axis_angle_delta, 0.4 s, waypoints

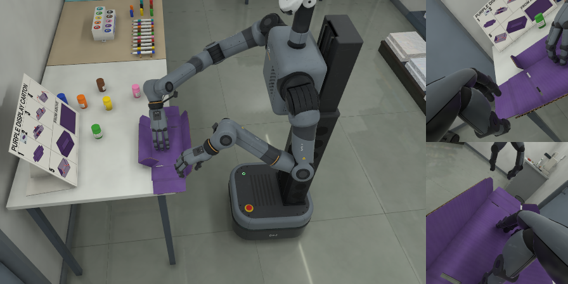R 569 61 816, -7 4 -100, -3 100 4, 96, tips 17 -14 121, 29 106 123, 6 111 123, -18 107 121. L 467 285 880, 17 3 -98, -97 -19 -18, 47, tips 17 -15 124, 26 -78 125, 6 -78 124, -15 -78 121. Base. Camera 454 1104 1989, -6 -65 -76, -100 7 2

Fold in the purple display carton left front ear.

right position: -0.1 -0.2 -1.2; rotation: -0.55 0.76 0.36 0.7; gripper: 9.1; thumb: 0.0 0.8 0.2; index: 0.0 0.0 0.0; middle: 0.0 -0.6 0.2; ring: 0.0 0.0 0.0
left position: -0.7 -1.7 -0.6; rotation: -0.07 0.74 -0.67 9.7; gripper: 4.7; thumb: 0.0 0.0 0.0; middle: 0.0 -0.1 0.0; ring: 0.0 -0.1 0.0
base: 0.0 0.0 0.0
